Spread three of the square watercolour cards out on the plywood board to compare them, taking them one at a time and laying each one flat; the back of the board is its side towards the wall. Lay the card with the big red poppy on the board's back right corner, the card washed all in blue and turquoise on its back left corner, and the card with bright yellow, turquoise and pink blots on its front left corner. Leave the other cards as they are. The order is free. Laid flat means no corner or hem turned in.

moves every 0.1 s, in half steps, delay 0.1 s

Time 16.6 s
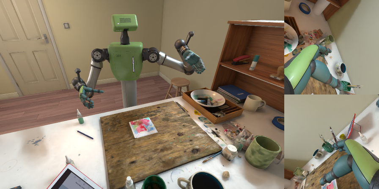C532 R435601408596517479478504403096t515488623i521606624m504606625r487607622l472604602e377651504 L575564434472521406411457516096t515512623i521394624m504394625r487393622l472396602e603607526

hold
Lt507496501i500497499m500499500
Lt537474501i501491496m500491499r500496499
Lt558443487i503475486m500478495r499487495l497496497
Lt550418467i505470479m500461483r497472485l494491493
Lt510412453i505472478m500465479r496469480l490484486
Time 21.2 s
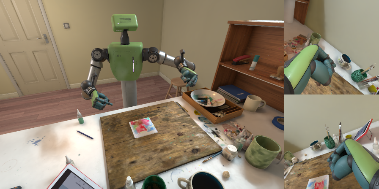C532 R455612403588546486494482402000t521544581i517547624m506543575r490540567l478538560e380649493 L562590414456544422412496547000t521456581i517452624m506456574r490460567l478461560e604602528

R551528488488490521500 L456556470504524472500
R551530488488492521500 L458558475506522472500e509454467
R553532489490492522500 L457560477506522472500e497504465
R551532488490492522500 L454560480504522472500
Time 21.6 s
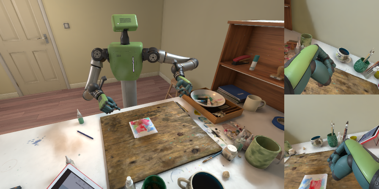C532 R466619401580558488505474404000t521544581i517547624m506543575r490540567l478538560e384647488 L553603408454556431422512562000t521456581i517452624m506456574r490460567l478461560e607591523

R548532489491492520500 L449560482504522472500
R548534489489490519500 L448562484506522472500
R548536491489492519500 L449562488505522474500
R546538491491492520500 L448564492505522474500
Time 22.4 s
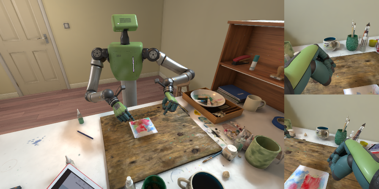C532 R486636397560579487526465410000t521544581i517547624m506543575r490540567l478538560e392643478 L531630403462577449456533583000t521456581i517452624m506456574r490460567l478461560e598613509

R515528499492492516500e503492491 L464548511504518478500
R509522499490494516500e501494492 L474538514503516480500
R506518500493494514500 L479528518505516480500
R502512501494496511500 L484516516503512486500
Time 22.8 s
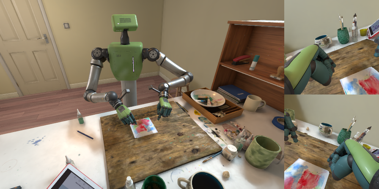C532 R489642396551585485536463414000t521544581i517547624m506543575r490540567l478538560e393641475 L524641405469584455473537589000t521456581i517452624m506456574r490460567l478461560e595617507

hold
hold
hold
R505514504 L499516504
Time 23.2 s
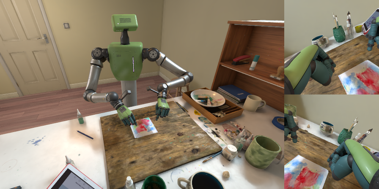C532 R489643396547587483539462416000t521544581i517547624m506543575r490540567l478538560e392640474 L522643407472586458480538591000t521456581i517452624m506456574r490460567l478461560e595617507

R510532508500498500500 L497534508
R514550514 L496550511
R514558514 L496556511500498500500
R512552513 L498550512e491518514
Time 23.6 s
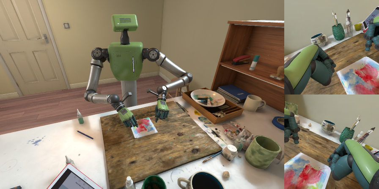C532 R491649398547587484540462416000t521544581i517547624m506543575r490540567l478538560e393643477 L522650408472586458480538591000t521456581i517452624m506456574r490460567l478461560e594619509

R509536510500498500500 L497536508
R505520504 L499520504
hold
R500500500
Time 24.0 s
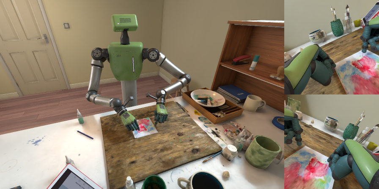C532 R493658400548587484540462417000t521544581i517547624m506543575r490540567l478538560e394645480 L521658410473586458480538590000t521456581i517452624m506456574r490460567l478461560e592623511

hold
L500502500
R502506505 L498510499
R506512508 L497522497
R506518506 L499530496
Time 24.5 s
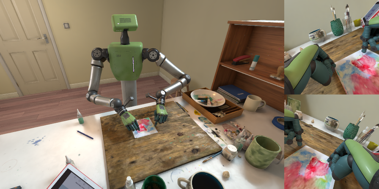C532 R493659400547587484540462417000t521544581i517547624m506543575r490540567l478538560e395645480 L521659410473586458480538590000t521456581i517452624m506456574r490460567l478461560e592623511

R503522503 L499530497
R501522503 L500526500
R500516500 L500520500
R500510500
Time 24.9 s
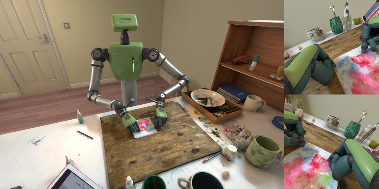C532 R494663401548586484540462417000t521544581i517547624m506543575r490540567l478538560e395647482 L521664410472586457480538590000t521456581i517452624m506456574r490460567l478461560e590626512

R500508500
Ri500502501
hold
Li500499500
R500510500 L500512500
R500512500i499502501 L500506500
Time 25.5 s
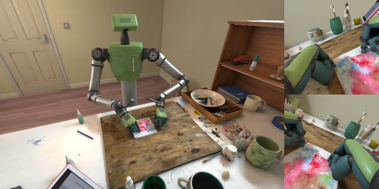C532 R494663401548586484540462417000t521544581i518547624m506543575r490540567l478538560e395647482 L521664410472586457480539590000t521456581i517452624m506456574r490460567l478461560e590626513

R498512499
R494512498 L500506500
R489512496 Li500501500
R487512495
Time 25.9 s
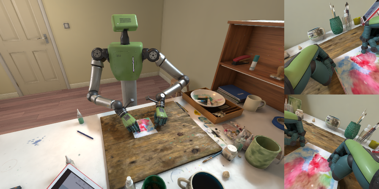C532 R494663401548586484540462417000t521544581i517547624m506543575r490540567l478538560e395647483 L521664410472586457479538590000t521456581i517452624m506456574r490460567l478461560e590626513

R487510493 L500508500
R489506494 L500512500i500501499
R485506495 L502512501i500501499
R479506493 Li500501499
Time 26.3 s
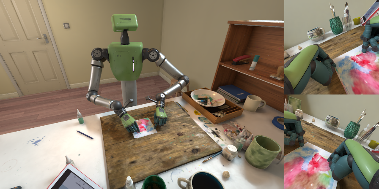C532 R492663401548586484540462417000t521544581i517548625m506543575r490540567l478538560e394647482 L520664409472586457480538590000t521456581i517452625m506456574r490460567l478461560e590627513

R475506491 Li501505498
R475506491 Li501507498
Li501508497
Li501510496
